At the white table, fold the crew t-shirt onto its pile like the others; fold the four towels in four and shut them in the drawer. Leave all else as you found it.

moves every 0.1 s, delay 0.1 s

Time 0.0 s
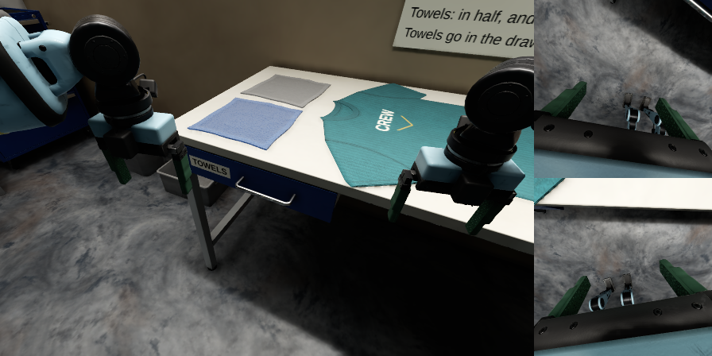C540 R568586322500600501598500478110e614543262 L449579337500600500598500479110e386536295 E513539

hold
E490495
E465484
E432469
E403455
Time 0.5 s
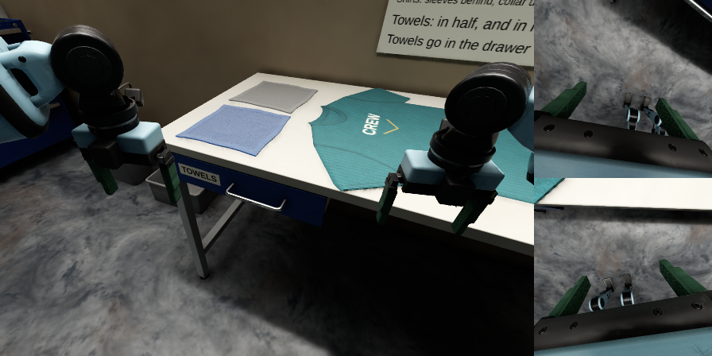C538 R561587327500600501599500486110e611544270 L441579333500600500599500487110e381537286 E508537

E388448
E391450
E414461
hold
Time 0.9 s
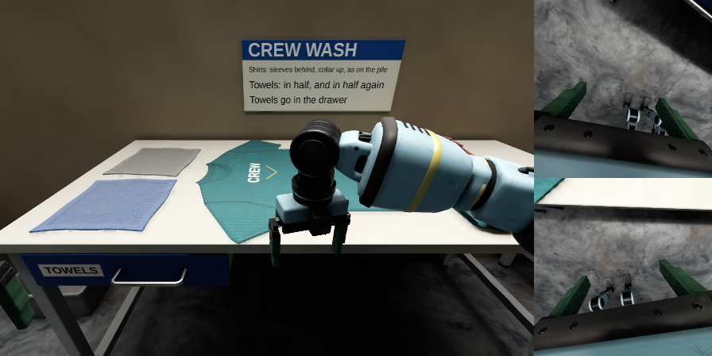C526 R512591344500600501595500531110e582548315 L402583296500600500595500532110e369541228 E482525

hold
hold
hold
hold
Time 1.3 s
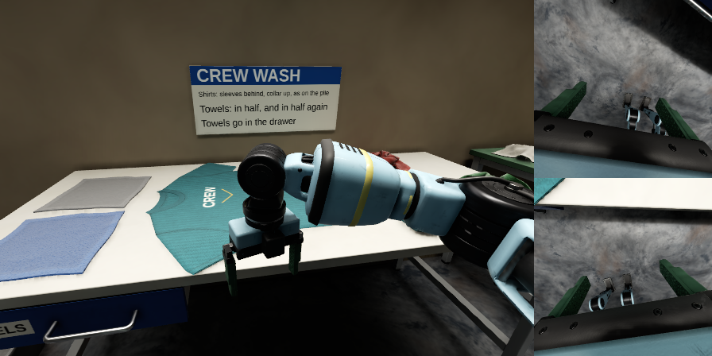C523 R498592345500600501591500542110e571549325 L395584284500600500590500543110e371542212 E475522

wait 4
R500501500e500499500 L500501500e500498500
Re500497499 Le500497499
hold
Re500495499 Le500494499
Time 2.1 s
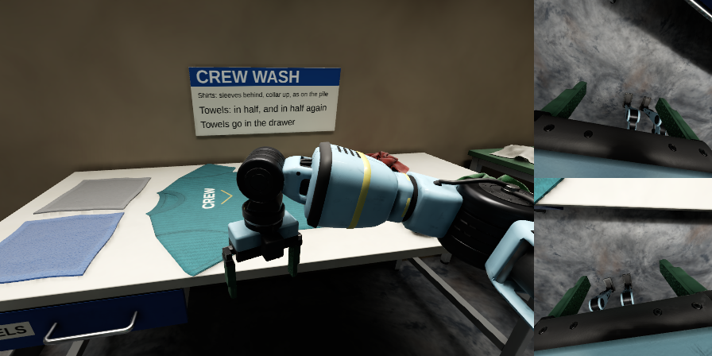C523 R498594345500600501591500542110e571550325 L395586285500600500590500543110e370544213 E475522

Re500494499 Le501493499
Re500492498 Le501491499
Re500493498 Le501492499
R500501500e500492498 Le501490499
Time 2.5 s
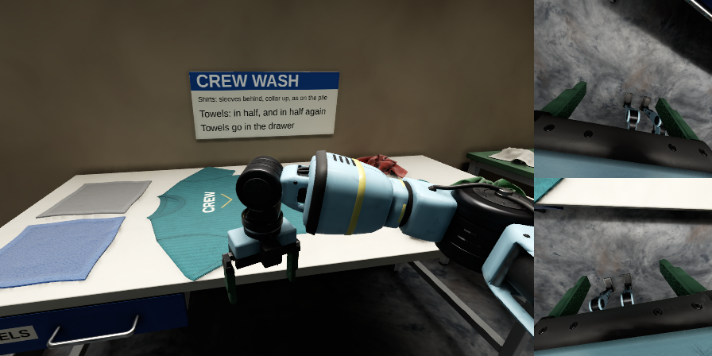C523 R497599346500600501591500542110e571552326 L394591286500600500590500543110e370545213 E475522

Re500492498 Le501491499
Re500490498 L500501500e501489499
Re500489498 Le501488499
Re500491498 Le501489499
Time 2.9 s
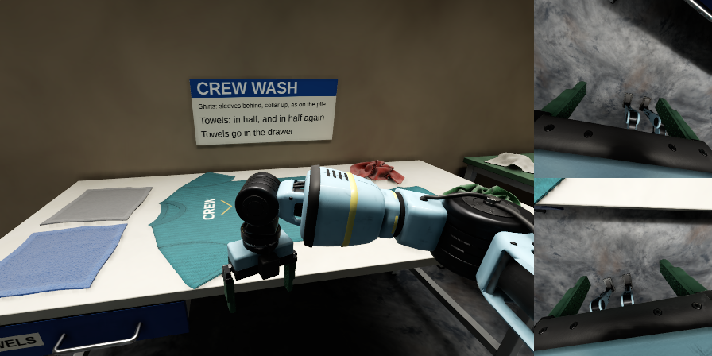C523 R497606348500600501591500542110e570555327 L393599288500600500590500543110e370548215 E475522

Re499491498 Le501489499
R500501499e499491498 Le501490500
Re499491498 Le501490500
R500501500e499492498 Le501491500
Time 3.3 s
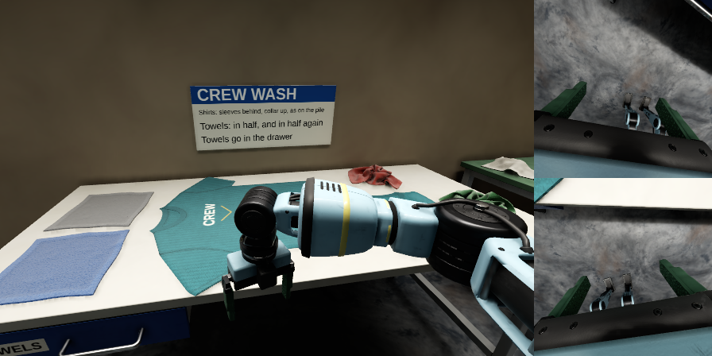C523 R496614350500600501591500542110e569558328 L393606289500600500590500543110e369550216 E475522

Re499492497 Le501491500
Re498490497 Le502488500
Re498488496 L500500500e502486500
Re498487496 L500502499e503486500
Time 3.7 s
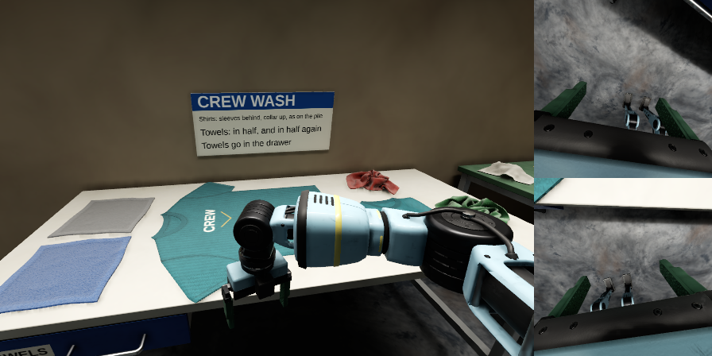C523 R495622352500600501591500542110e568563329 L392614292500600500590500543110e369554218 E475522

R500501499e497487496 Le503485501
Re497488495 Le504486501
Re496487494 Le504486501
Re495485493 L501500500e505484501
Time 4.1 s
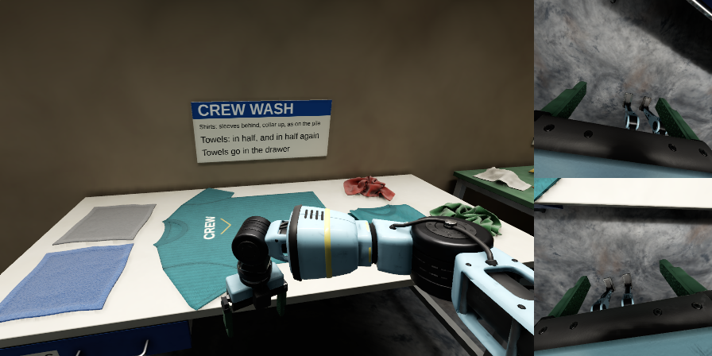C523 R493632355500600501591500542110e565568330 L390625295500600500590500543110e369558222 E475522

Re494485493 Le506484502
Re494486492 Le507484502
Re493487491 L500500500e508484502
Re492486490 Le509485502
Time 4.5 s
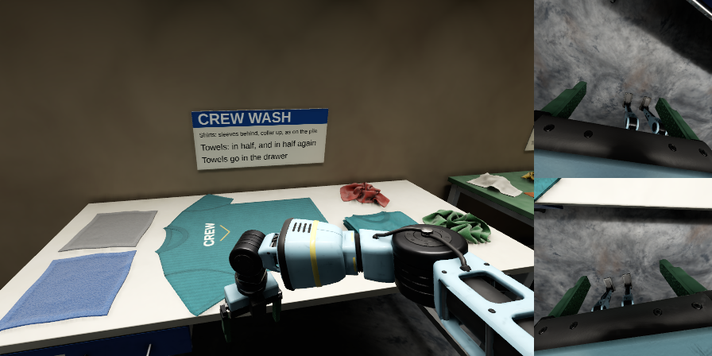C523 R491644360500600501591499542110e560572332 L388636300500600500590500543110e369562228 E475522

Re491486488 Le510485502
R500499499e492489489 Le510487501
Re493492490 L500499500e508490501
Re494494492 Le507493500
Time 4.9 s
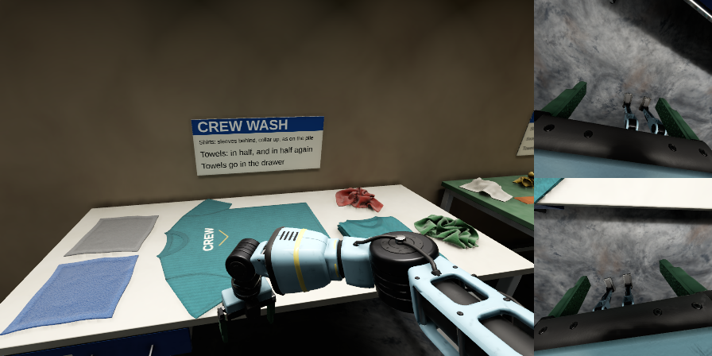C523 R487653367500600501591500543110e553577334 L384646307500600500590500543110e370566236 E475522

R499498501e494494492 Le506493500
Re495495493 L500498500e506494500
Le505496500
R500498500 L500498500
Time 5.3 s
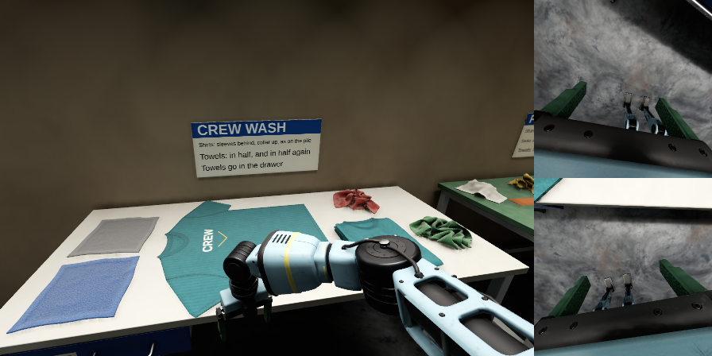C523 R485658371500600501591500542110e548579335 L383650311500600500590500543110e371568240 E475522

hold
hold
hold
hold
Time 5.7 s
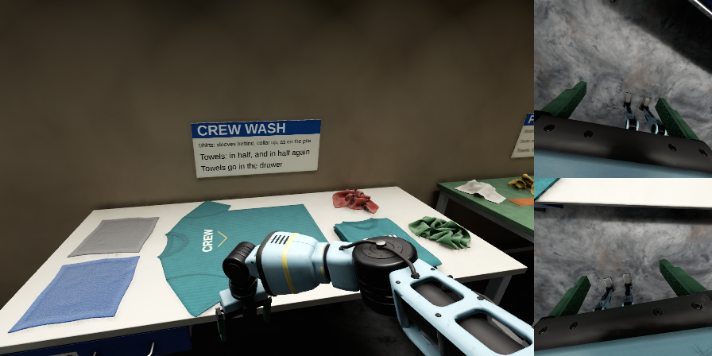C523 R485658372500600501591499543110e548579334 L382651311500600500590500543110e371568241 E475522

hold
E498501
E487512
E469530
E458542
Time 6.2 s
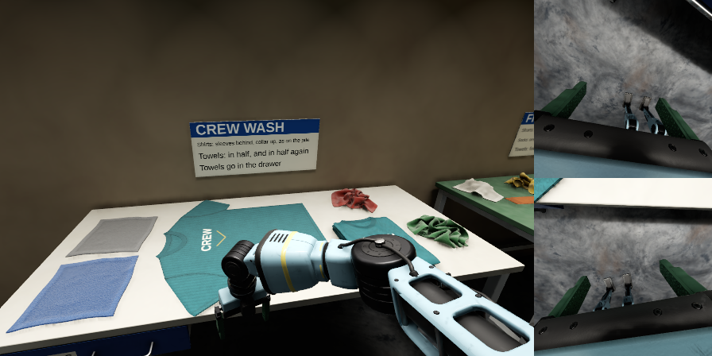C524 R483658372500600501590499544110e546579335 L381650310500600500590500545110e371568239 E474523

E463537
hold
hold
hold
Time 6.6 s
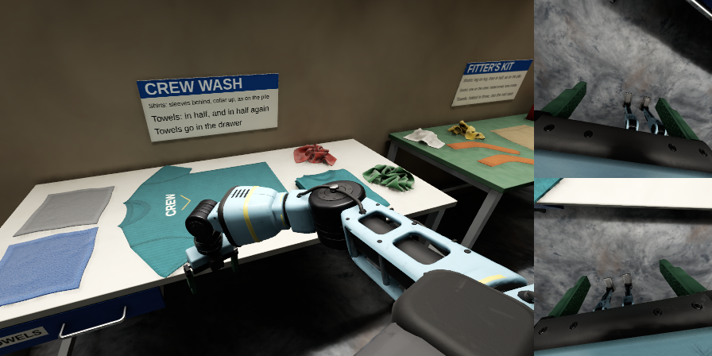C532 R462655368500600501582499557110e530576341 L371647291500600500582500558110e371565219 E466531

hold
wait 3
E510512
R500500500 E530538
E556571
